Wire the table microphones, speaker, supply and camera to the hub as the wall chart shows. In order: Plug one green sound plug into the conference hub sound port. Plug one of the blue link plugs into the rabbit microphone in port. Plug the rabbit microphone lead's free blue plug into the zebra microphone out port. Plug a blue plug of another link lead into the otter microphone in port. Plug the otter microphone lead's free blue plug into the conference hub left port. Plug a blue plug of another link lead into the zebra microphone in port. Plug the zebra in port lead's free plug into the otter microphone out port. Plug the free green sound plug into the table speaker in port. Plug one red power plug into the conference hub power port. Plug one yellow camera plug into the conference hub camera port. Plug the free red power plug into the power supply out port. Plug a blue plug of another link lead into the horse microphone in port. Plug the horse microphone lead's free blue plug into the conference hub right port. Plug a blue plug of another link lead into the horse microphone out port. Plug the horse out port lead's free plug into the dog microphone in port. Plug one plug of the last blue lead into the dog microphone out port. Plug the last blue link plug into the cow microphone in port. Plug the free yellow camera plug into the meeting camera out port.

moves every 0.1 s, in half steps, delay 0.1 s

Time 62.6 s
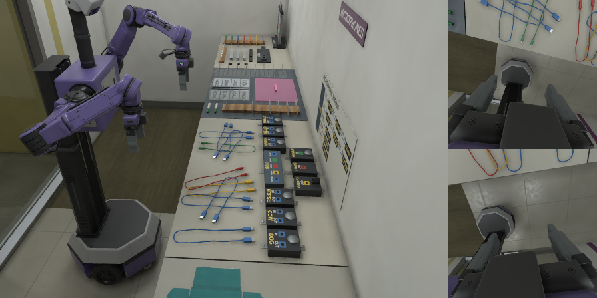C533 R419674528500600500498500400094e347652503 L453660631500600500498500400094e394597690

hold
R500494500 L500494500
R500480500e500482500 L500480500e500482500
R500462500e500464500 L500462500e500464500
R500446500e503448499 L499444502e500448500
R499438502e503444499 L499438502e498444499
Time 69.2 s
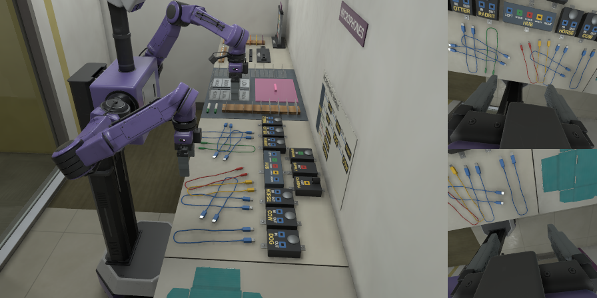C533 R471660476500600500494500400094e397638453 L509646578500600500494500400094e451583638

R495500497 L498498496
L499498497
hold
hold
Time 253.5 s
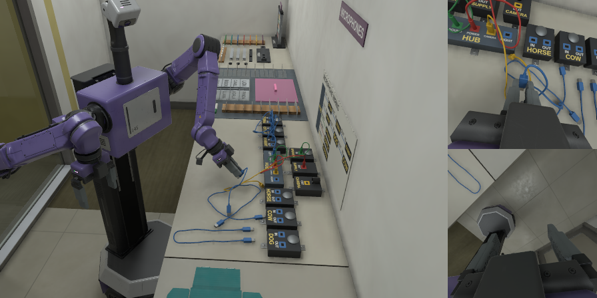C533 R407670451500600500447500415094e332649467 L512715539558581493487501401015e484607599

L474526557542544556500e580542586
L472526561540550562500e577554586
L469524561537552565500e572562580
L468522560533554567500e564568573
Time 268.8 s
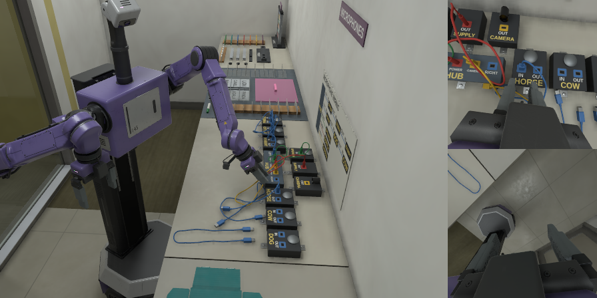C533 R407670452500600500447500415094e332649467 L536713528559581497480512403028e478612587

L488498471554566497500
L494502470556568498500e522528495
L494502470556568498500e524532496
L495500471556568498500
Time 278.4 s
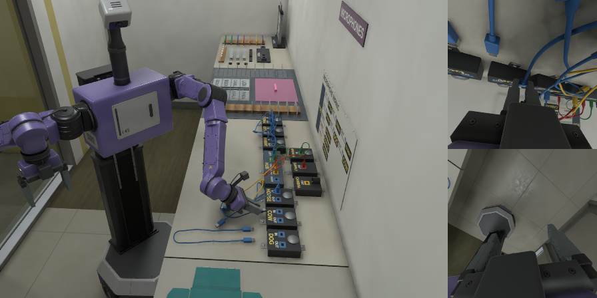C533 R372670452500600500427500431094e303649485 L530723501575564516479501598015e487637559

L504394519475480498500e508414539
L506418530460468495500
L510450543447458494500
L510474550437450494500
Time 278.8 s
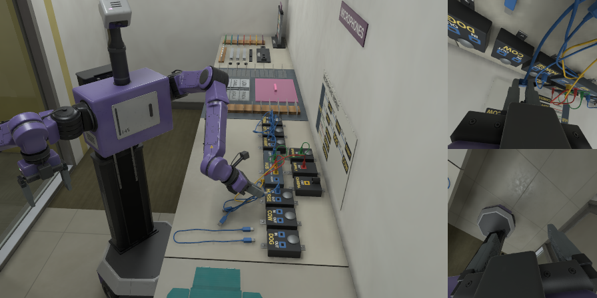C533 R372670452500600500427500431094e303649486 L531708505575565514465520592015e488624566

L513490554431446493500
L513496554430442494500e506456538
L513498554428442496500
L513500554428440496500
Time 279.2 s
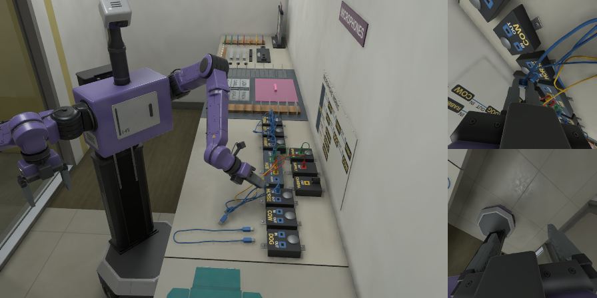C533 R372670452500600500427500431094e303649486 L533707514573567511442553561015e489616572

L512500555430440497500
L512498555430440497500
L512496555429440499500e500464540
L513498554429438499500e500466540
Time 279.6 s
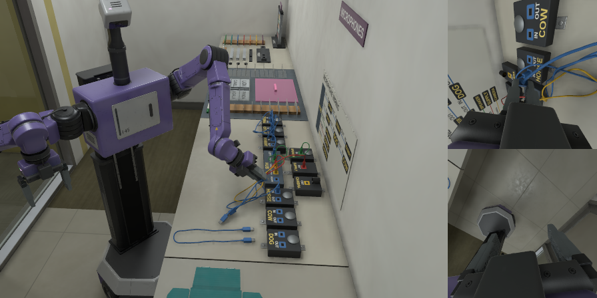C533 R372670452500600500427500431094e303649486 L535707523571570507430570513015e488609578

L513498554431438500500e501470539
L513498554432438501500
L512498555432438501500
L512498555433438504500
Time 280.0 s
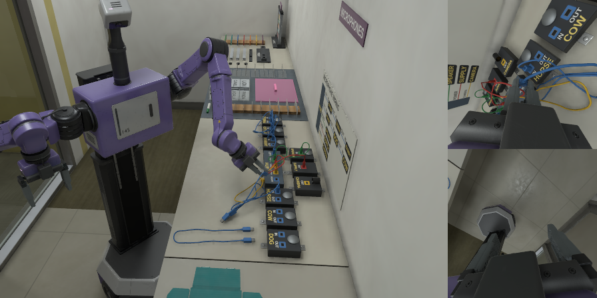C533 R372670452500600500427500431094e303649485 L537706531569572504434565461015e488604584

L512498555433436504500e497474541
L513498554433436504500e500476543
L513498554435434505500e502478544
L514502552435436505500e503482543
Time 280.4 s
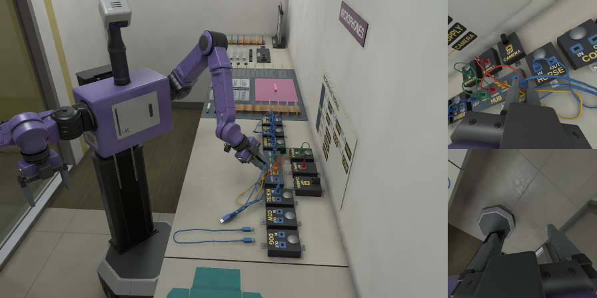C533 R372670452500600500427500431094e303649485 L539706540567574500456540420015e488600591

L522516550438438507500
L533532545443444506500
L546556535455454506500
L554570523468468505500
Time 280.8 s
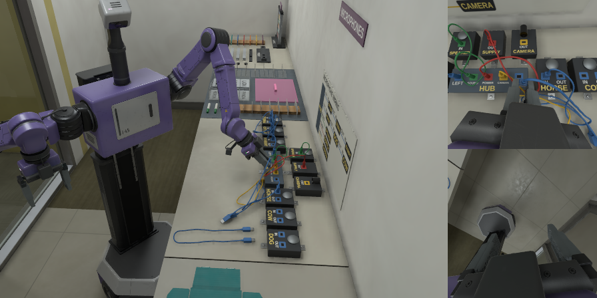C533 R372670452500600500427500431094e303649485 L544710548565576497485509402015e491600595

L549566513482482502500
L537550505
L521528502
hold
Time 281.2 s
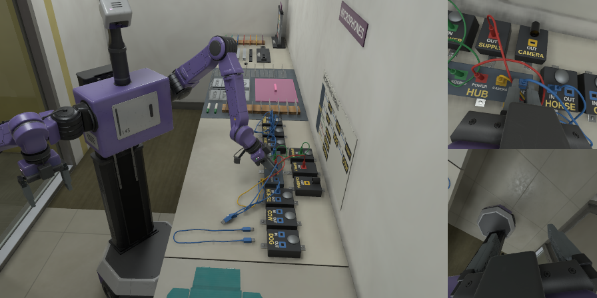C533 R373670452500600500427500431094e303649485 L551720550564577496493501400015e497607593

hold
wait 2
L501506498497498501500
L501512498496498502500e514510507
L501516498e516512505
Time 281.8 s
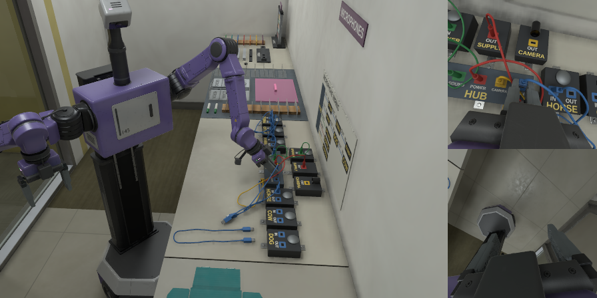C533 R372670452500600500427500431094e303649485 L551721550564577496493500400015e498608593

L500518500498500503500e512512503
L500516500
L500514500
hold
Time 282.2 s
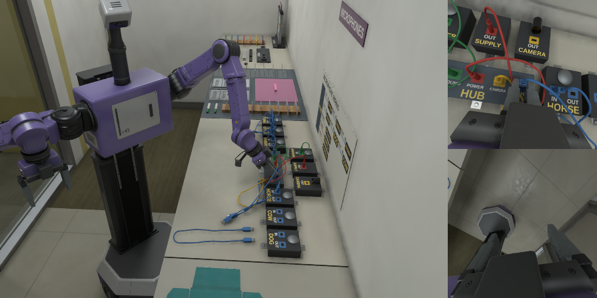C533 R372670452500600500427500431094e303649485 L551723549563578495493499400015e500609593

L500506500
hold
hold
hold
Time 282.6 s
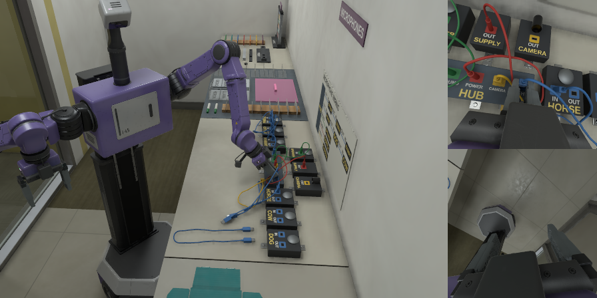C533 R372670452500600500427500431094e303649485 L551724549563577495493499400015e500610593

L500518500
L498532499
L497540501
L496540499
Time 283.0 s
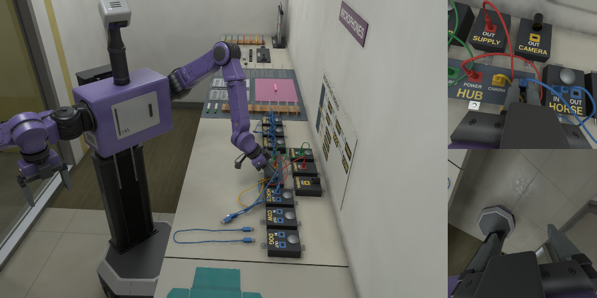C533 R372670452500600500427500431094e303649485 L551726549564576495493499400015e500612591

L496542499
L494538501
L494540501
L494538501
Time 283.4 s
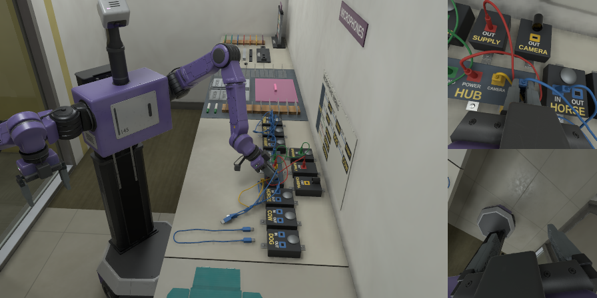C533 R371670452501600500427500431094e303649485 L551727549567574495494499400015e501613590

L497528501
L500516500
L502506501
L502498501
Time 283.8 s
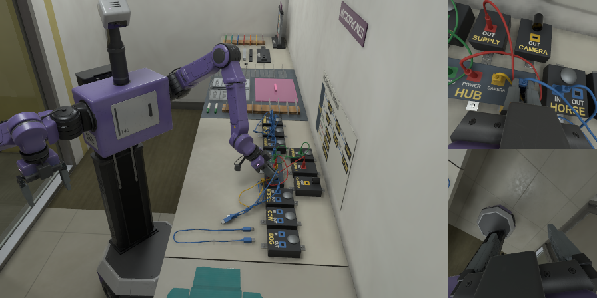C533 R372670452500600500427500431094e303649485 L551727549565576495494499400015e500612591

L502496501
hold
hold
hold
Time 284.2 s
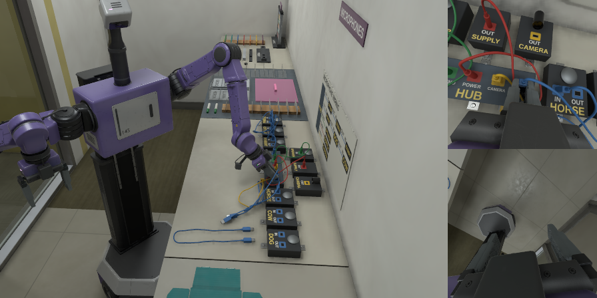C533 R372670452500600500427500431094e303649485 L551727549563578495493499400015e500611592

L500496500500500500513
hold
hold
hold
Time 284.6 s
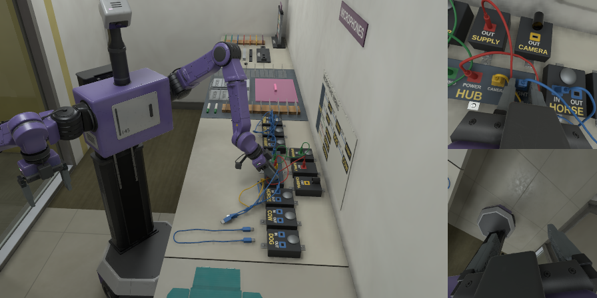C533 R372670452500600500427500431094e303649485 L551726549563578495493499400028e500611592

L496496499
L487484501
L467460500499500502500
L442430500498500503500
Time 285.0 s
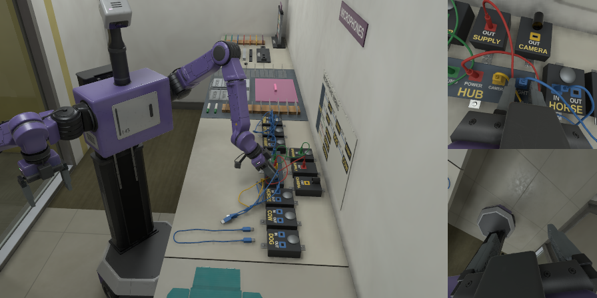C533 R373670452500600500427500431094e303649485 L549724549562578495493499400028e499609593

L419412488494498513500e450430546
L404408468489494528500e458438564
L400426441481488547500e492468571
L402454412476482566500e531510566
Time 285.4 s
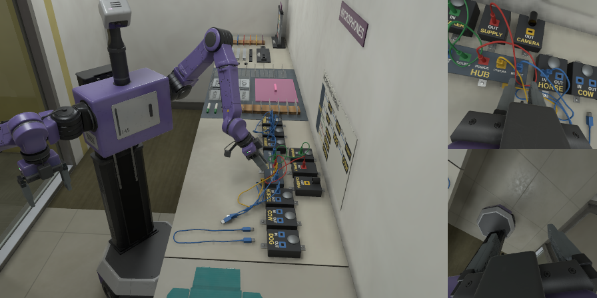C533 R372670452500600500427500431094e303649485 L535709545552585492497492400028e492599602

L407478394475478579522e566550548
L415492382474476588500e583580526
L419498380476476592500e583594504
L420498381477476593500e575602484
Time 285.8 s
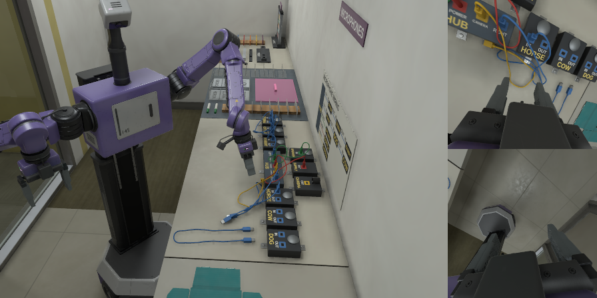C533 R372670452500600500427500431094e303649485 L520707527512598483516482403050e503608607

L420504381482476593500e563610462
L420516381485474593500e553620444
L427540385489476591500
L435570395491480583500
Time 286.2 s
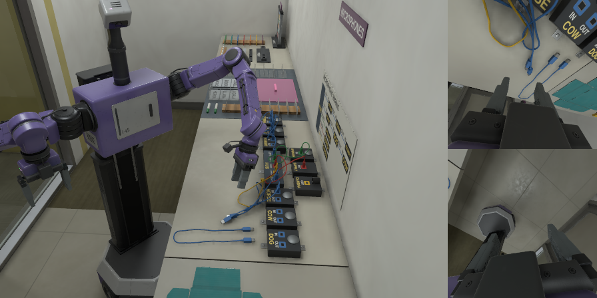C533 R372670452500600500427500431094e303649486 L507709508465590474538488408050e512627598

L450582419495484566500
L464576445496490546500
L479554470497494527500
hold
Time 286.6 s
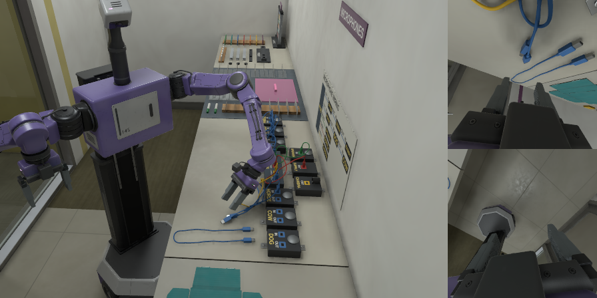C533 R373670452500600500427500431094e303649486 L500721497441575469546500411050e513645588

hold
L501504498499498502500
hold
hold
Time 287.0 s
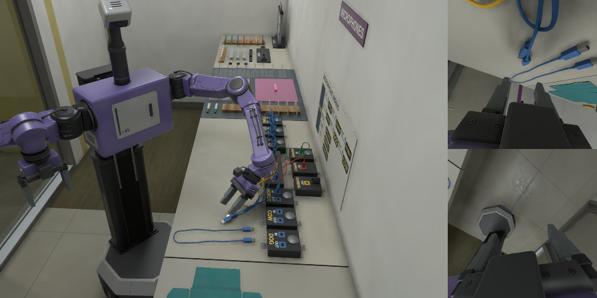C533 R372670452500600500427500431094e303649486 L500723496440573468547500412050e513647587

L501502498505498503476
L501506496512498508500
L503512492525494514500
L505520489536492521500
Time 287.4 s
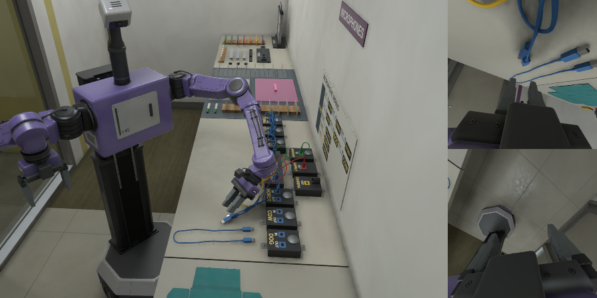C533 R372670452500600500427500431094e303649486 L500723496438573472548507412026e512648584

L507522486544490524500
L507522483546490525500
L504516486537492520500
L501514491526494515500
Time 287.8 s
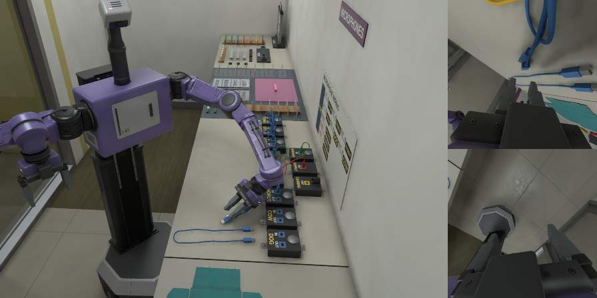C533 R372670452500600500427500431094e303649486 L501727493429569486550535420026e502660570

L499518502514496507500
L496524509
L495528511
L494530513
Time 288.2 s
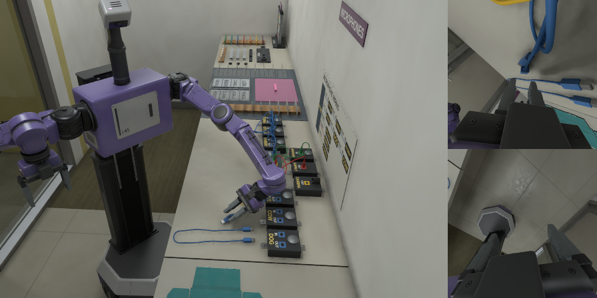C533 R372670452500600500427500431094e303649486 L501730494427567489550541424026e498666567

L495528511
L496522509
L498514506
L499506502500500500474
